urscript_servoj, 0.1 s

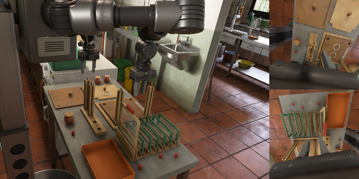R joints 104 43 -122 132 -66 -7 80, 389 -290 306, 0 1 -100, -100 -8 -1, 30. L joints 98 -1 -119 136 -63 -15 126, 300 80 278, 1 0 -100, 100 -8 1, 52. Torso joints 928. Base. Camera -184 -975 762, 56 70 -45, 81 -57 12
servoj([1.8098, 0.7508, -2.1238, 2.3058, -1.1602, -0.1250, 1.3994]) # right
rq_move(186) # right
servoj([1.7103, -0.0096, -2.0840, 2.3682, -1.1017, -0.2578, 2.1978]) # left
rq_move(135) # left
set_torso([0.928])
set_base([0.000, 0.000, 0.0000])

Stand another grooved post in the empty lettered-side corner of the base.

servoj([1.8219, 0.7700, -2.1311, 2.3033, -1.1650, -0.1166, 1.3729]) # right
servoj([1.6917, -0.0299, -2.0893, 2.3620, -1.1022, -0.2737, 2.2127]) # left
set_torso([0.926])
set_base([0.000, 0.000, -0.0003])
